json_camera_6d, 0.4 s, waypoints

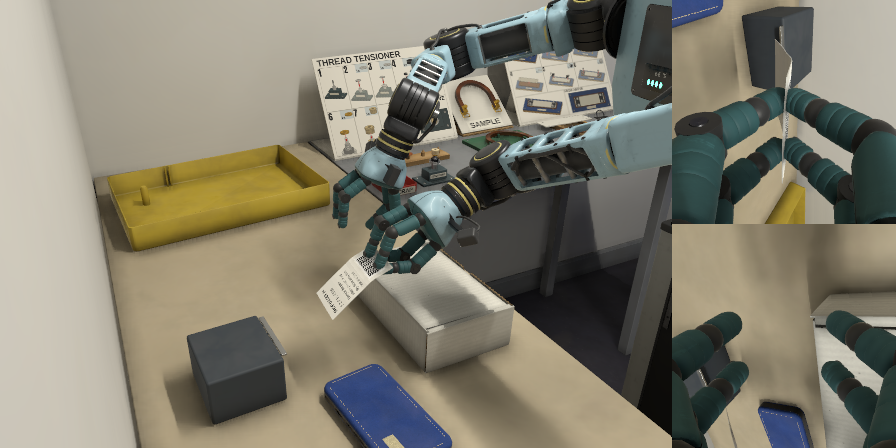R 38 -5 1026, -40 86 31, 88 27 38, 50, tips 18 -33 131, 19 33 131, -19 34 131, -19 -32 131. L 63 51 862, -80 59 -2, -49 -69 -53, 0, tips 19 6 129, 19 -4 131, -19 -5 130, -19 6 130. Base. Camera 607, -3 -89 -45
{"right": {"position": [0.038, -0.005, 1.026], "rotation": [-0.249, -0.426, 0.870, 0.883, 0.269, 0.384], "gripper": 0.050, "thumb": [0.018, -0.033, 0.131], "index": [0.019, 0.033, 0.131], "middle": [-0.019, 0.034, 0.131], "ring": [-0.019, -0.032, 0.131]}, "left": {"position": [0.063, 0.051, 0.862], "rotation": [0.331, 0.419, -0.845, -0.493, -0.687, -0.534], "gripper": 0.000, "thumb": [0.019, 0.006, 0.129], "index": [0.019, -0.004, 0.131], "middle": [-0.019, -0.005, 0.130], "ring": [-0.019, 0.006, 0.130]}, "base": [0.000, 0.000, 0.000]}

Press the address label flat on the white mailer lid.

{"right": {"position": [0.037, -0.003, 1.025], "rotation": [-0.248, -0.426, 0.870, 0.884, 0.268, 0.384], "gripper": 0.050, "thumb": [0.018, -0.032, 0.131], "index": [0.019, 0.033, 0.131], "middle": [-0.019, 0.033, 0.131], "ring": [-0.019, -0.032, 0.131]}, "left": {"position": [0.062, 0.053, 0.861], "rotation": [0.331, 0.419, -0.845, -0.494, -0.686, -0.534], "gripper": 0.000, "thumb": [0.018, -0.012, 0.119], "index": [0.019, 0.027, 0.109], "middle": [-0.019, 0.024, 0.109], "ring": [-0.019, -0.025, 0.109]}, "base": [-0.044, 0.040, -0.046]}
